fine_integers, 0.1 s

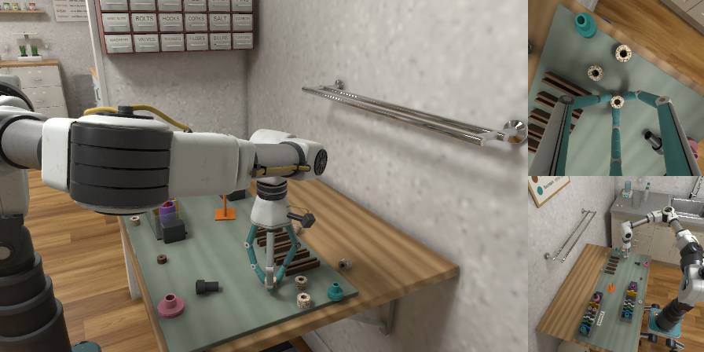R 509 -353 807, 0 0 -100, -100 0 0, 19, tips 0 -15 198, 15 9 199, -13 7 199. Base. Camera 186 -972 1332, 41 83 -38, 90 -44 0
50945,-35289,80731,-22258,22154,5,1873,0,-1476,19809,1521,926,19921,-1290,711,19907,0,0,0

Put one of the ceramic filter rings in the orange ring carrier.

50981,-34788,82384,-22262,22154,3,410,0,-296,19471,-175,-71,19225,401,-204,19203,-6,12,2
